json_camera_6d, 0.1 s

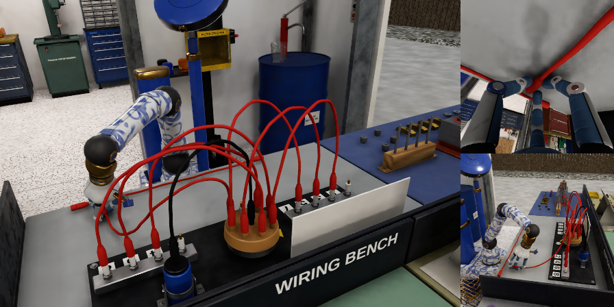R -367 163 993, -24 68 70, -84 22 -50, 20, tips 0 -18 146, 12 10 144, -17 10 147. Base. Camera 592, -4 -89 -45
{"arm": {"position": [-0.367, 0.163, 0.993], "rotation": [0.493, 0.701, -0.516, -0.837, 0.220, -0.501], "gripper": 0.020, "thumb": [0.000, -0.018, 0.146], "index": [0.012, 0.010, 0.144], "middle": [-0.017, 0.010, 0.147]}, "base": [0.000, 0.000, 0.000]}

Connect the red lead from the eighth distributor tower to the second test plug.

{"arm": {"position": [-0.368, 0.169, 0.996], "rotation": [0.492, 0.704, -0.513, -0.837, 0.220, -0.501], "gripper": 0.020, "thumb": [0.000, -0.020, 0.146], "index": [0.018, 0.010, 0.146], "middle": [-0.013, 0.007, 0.147]}, "base": [0.000, 0.000, 0.000]}
